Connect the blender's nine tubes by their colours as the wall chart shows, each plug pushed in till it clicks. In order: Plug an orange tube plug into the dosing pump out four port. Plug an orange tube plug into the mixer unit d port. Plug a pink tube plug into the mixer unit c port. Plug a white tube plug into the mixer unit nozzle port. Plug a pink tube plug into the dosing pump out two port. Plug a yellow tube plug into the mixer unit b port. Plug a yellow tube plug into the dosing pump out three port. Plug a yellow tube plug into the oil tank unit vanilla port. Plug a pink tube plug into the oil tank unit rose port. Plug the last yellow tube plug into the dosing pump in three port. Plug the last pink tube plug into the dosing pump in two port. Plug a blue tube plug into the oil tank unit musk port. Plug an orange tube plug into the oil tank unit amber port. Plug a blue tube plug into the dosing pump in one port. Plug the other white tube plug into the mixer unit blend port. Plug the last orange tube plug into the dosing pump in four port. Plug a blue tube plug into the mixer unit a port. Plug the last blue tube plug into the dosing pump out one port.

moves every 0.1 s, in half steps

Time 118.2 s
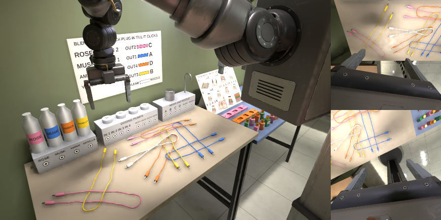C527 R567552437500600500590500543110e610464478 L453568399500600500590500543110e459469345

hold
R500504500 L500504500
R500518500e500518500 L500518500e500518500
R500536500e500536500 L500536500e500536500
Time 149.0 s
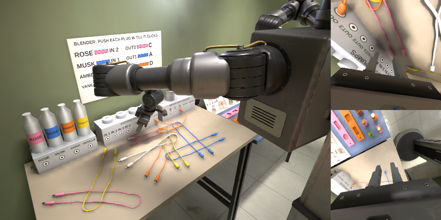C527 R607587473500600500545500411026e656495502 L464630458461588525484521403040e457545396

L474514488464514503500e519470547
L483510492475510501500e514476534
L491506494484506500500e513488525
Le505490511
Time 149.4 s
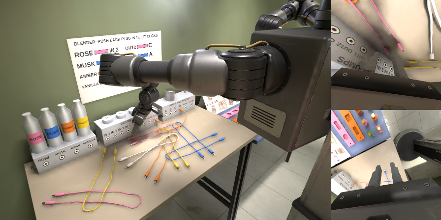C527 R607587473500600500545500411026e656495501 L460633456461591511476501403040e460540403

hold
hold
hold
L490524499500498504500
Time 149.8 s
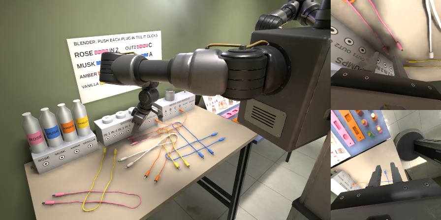C527 R607587473500600500545500411026e656495502 L460633456461592510475500403040e460539404

L480546498501496506500
L477554497500496504500
L478544499501496502500
L484532500501498502500
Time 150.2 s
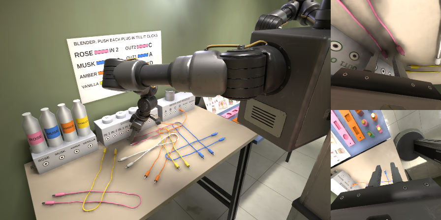C527 R607587473500600500545500411026e656495502 L455642456458590509478500402040e461545405

L490520503
L497510502
hold
hold
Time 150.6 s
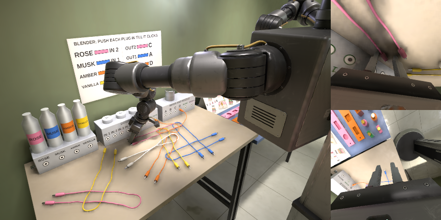C527 R607587473500600500545500411026e656495502 L454645456458590510478500402039e462547405

L500500500500500500460
hold
hold
hold
hold
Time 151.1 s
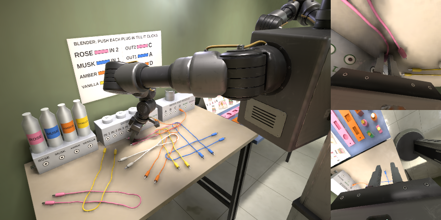C527 R607587473500600500545500411026e656495502 L454645457458590510478500402012e462547405

hold
hold
hold
hold
hold
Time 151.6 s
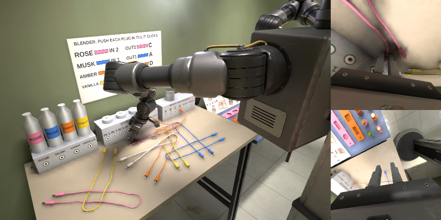C527 R607587473500600500545500411026e656495502 L454645457457590510478500402012e462547405

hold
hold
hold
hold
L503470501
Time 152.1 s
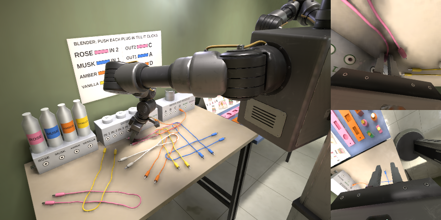C527 R607587473500600500545500411026e656495502 L454645457457590510478500402012e462547405

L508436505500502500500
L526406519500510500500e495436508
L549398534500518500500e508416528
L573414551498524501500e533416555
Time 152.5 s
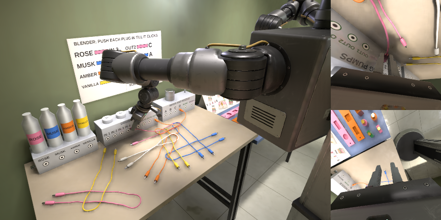C527 R607587473500600500545500411026e656495502 L459628460458590513472501404013e461535407

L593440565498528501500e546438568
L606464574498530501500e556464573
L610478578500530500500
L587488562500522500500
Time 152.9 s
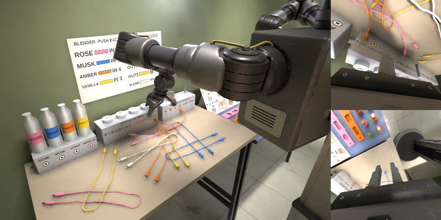C527 R607587473500600500545500411026e656495501 L477620472461590520455500411000e472526421

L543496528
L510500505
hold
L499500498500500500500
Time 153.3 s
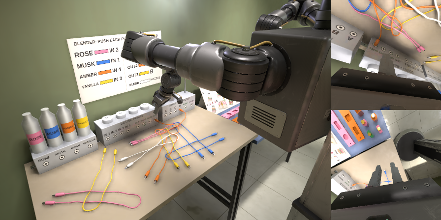C527 R607587473500600500545500411026e656495501 L486619478462590522449500414000e476526425

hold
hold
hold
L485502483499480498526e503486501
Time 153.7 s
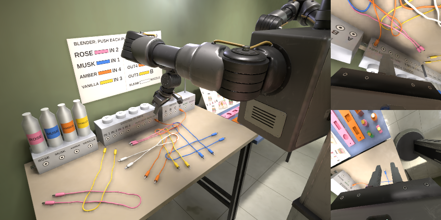C527 R607587473500600500545500411026e656495501 L486619478462590522449499414000e476526425

L470504462501460497500e504482502
L453506442500444496500e497478495
L444510427499436494500e485486483
L438514421499432494500e478492476
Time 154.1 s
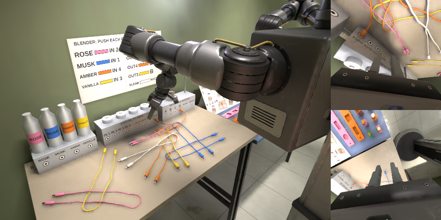C527 R607587473500600500545500411026e656495501 L477620467459591507483500402026e475522424

L437520419500432496500e473502472
L440534429500438496500e474516473
L450548441500450496500
L467550464499470498500
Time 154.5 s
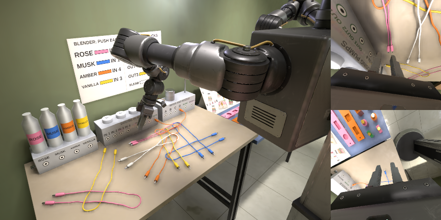C527 R607587473500600500545500411026e656495502 L465627453463592490526500404026e469526418

L482540483500488500500
L495524496
hold
hold
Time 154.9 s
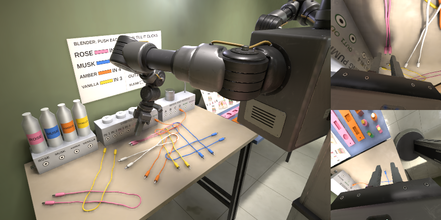C527 R607587473500600500545500411026e656495502 L463633451464592488531500405026e469530417

hold
hold
L481510493501500502485
L466520486503498501500
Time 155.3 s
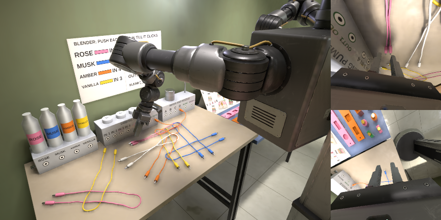C527 R607587473500600500545500411026e656495502 L462633450463592488531501405026e468530417

L458530481507496500500
L459534483510496501500
L466536486e480536468
L476536491
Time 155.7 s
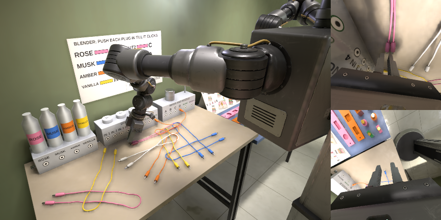C527 R607587473500600500545500411026e655495502 L453641447463593492534505406011e464536410

L486530497
L492522498500500500513
L501508502
L504502500500500500525
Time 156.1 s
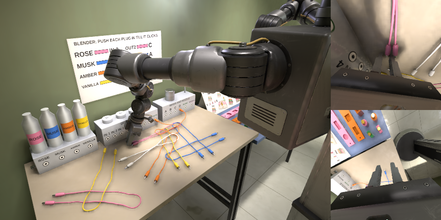C527 R607587473500600500545500411026e655495502 L452645447463593492534505406026e464539409

L508500502
L508500502500500500514
L509500504499498498500
L509500504497496499473
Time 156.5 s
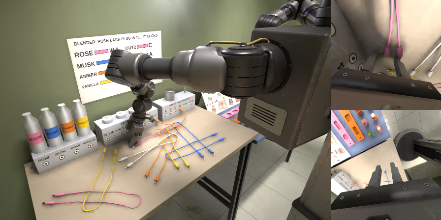C527 R607587473500600500545500411026e655495502 L453645447464593491535504406048e464540410

L507500503495494499500
L505500501495494499500
L511502503496496498500
L515502505496496498500
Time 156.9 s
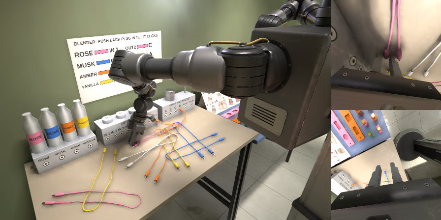C527 R607587473500600500545500411026e655495502 L455645448465593487538501407021e466541413

L517500508497496499500
L517500508500494500500
L512500504
hold
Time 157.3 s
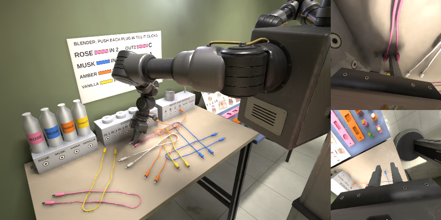C527 R607587473500600500545500411026e655495502 L458645449466593485541500409021e468541416

hold
hold
L500500500498498504500
L500498500497498507479
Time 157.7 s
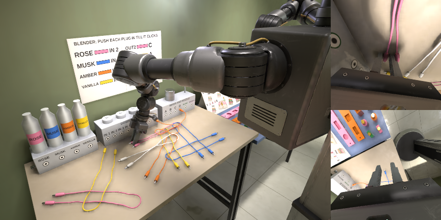C527 R607587473500600500545500411026e655495502 L458645449465592484542500409021e469542416

hold
L500500500
hold
hold
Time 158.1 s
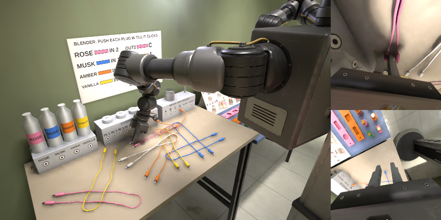C527 R607587473500600500545500411026e655495502 L458645449463592484542500409011e470542417

hold
hold
L501468502
L507434508500504500500
L523404523500518500500
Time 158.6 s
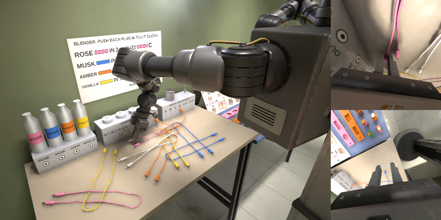C527 R607587473500600500545500411026e655495502 L458641449463592484541501409011e469538416

L545398540498536501500e513410518
L570414561498548501500e532418537
L586438576498554501500e545444547
L598464585499558498500e557466555
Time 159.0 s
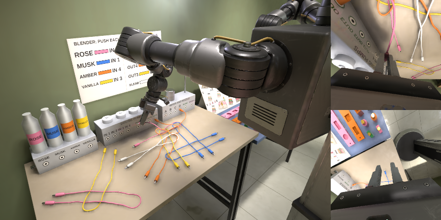C527 R607587473500600500545500411026e655495502 L469623459460591494515500401011e474523423

L599478590499558498500e558480554
L603488589500558500500e564490555
L604494591502556499500e568496555
L604500591502554499500e567500548
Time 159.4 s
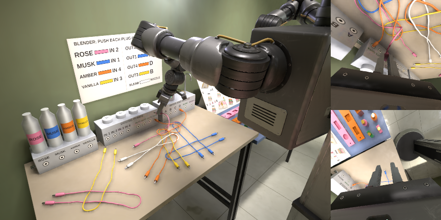C527 R607587473500600500545500411026e655495502 L492618479462592512469499405011e487520434

L605504593502556499500e561518543
L600516591502556499500e562524540
L593530591502556499500
L571554583502548499500
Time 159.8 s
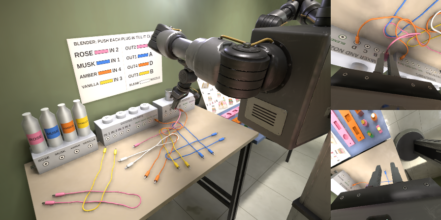C527 R607587473500600500545500411026e655495502 L511620496468592524438499421011e501524443

L550574570502538499500
L521572546502522499500
L501558525
L492532510
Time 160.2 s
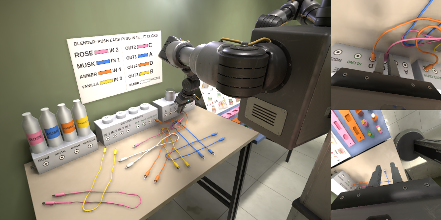C527 R607587473500600500545500411026e655495502 L520635509475592531422500438011e509535446

hold
hold
hold
hold
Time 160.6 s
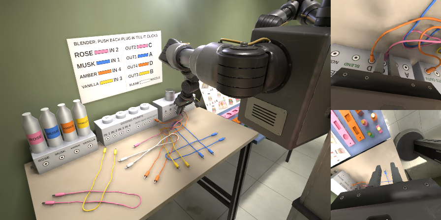C527 R607587473500600500545500411026e655495502 L519636510475592531422500437011e509537446

hold
hold
L498500504
L497502507
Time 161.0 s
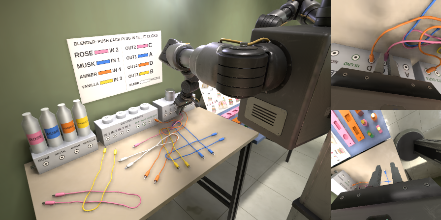C527 R607587473500600500545500411026e655495502 L519637510475592531422500437011e509537446

L495502508e500512500
L494500509e496512498
L492500510e500512500
L490498511501500502500
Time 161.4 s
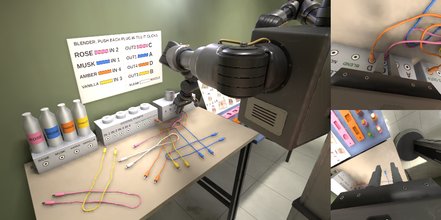C527 R607587472500600500545500411026e655495502 L519637511476592530422500438011e509539446

L485498514
L483498518
L480498521
L478500525
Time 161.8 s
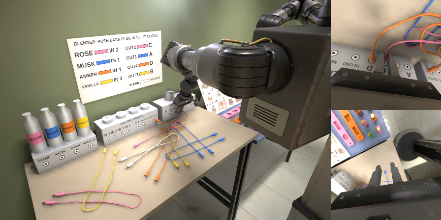C527 R607587472500600500545500411026e655495502 L519637511477593529422500438011e510539446

L498504504500500500500
hold
hold
hold
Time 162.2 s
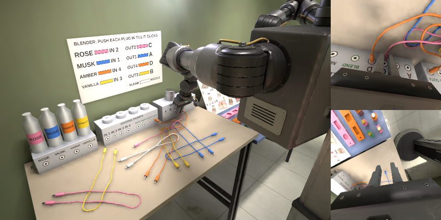C527 R607587473500600500545500411026e655495502 L519638511477593528422499438011e510539446

hold
hold
L500498500
L501496497
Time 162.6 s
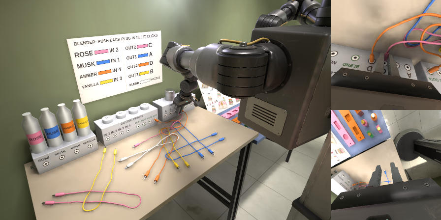C527 R607587473500600500545500411026e655495502 L519637511477593529422500438011e510539446

L502496496
L502498496
hold
hold
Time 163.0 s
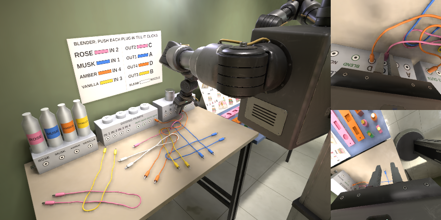C527 R607587473500600500545500411026e655495502 L519637511477593529422500438011e509539446

hold
L500500500505500504500
L499496498511498507500
hold
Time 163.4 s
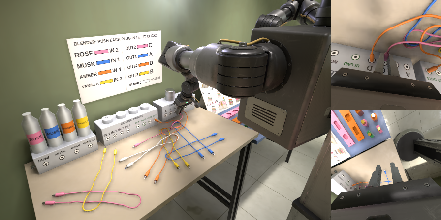C527 R607587473500600500545500411026e655495502 L519637510474591533422500437011e509539446

L500498500504500502500
hold
hold
hold
L498498501
